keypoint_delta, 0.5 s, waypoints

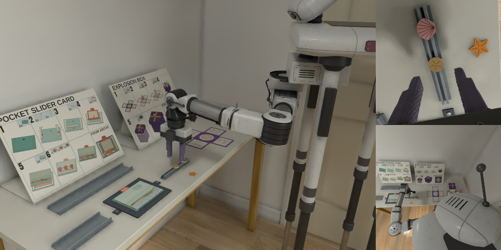R -38 586 1127, -1 100 -1, 85 1 -53, 44. Base. Camera 1451, 1 38 93, 100 -1 0

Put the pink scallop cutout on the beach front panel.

R535511561501500502502500503
